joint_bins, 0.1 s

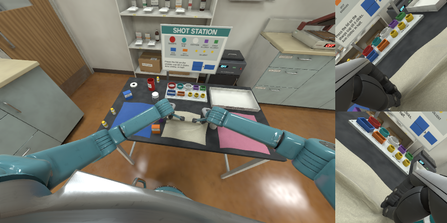R joints 62 28 -85 90 25 -65 74, 534 -104 48, 0 0 -100, 100 3 0, 0, tips 13 41 123, 22 48 125, 4 55 122. L joints 37 14 -48 89 5 -76 50, 530 88 47, 0 0 -100, -100 -3 0, 0, tips 12 -40 125, 21 -46 124, 4 -48 126. Torso joints 358. Base. Camera 125 17 609, 61 14 -78, 22 -98 0

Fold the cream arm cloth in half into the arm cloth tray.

128 128 128 128 128 128 128 0 128 128 128 128 128 128 128 128 128 128 128 128 128 128 128 128 0 128 128 128 128 128 128 128 128 128 128 128 128 128
